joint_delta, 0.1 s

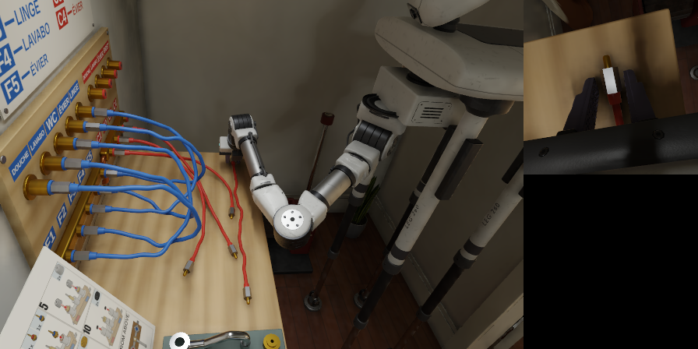R joints -44 67 86 126 -78 -79 11, 606 -233 19, 1 -46 -89, -100 0 -1, 29. Torso joints 642. Camera 737 754 709, -19 -78 -60, -98 15 12

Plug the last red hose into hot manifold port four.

R502497505499508503498471
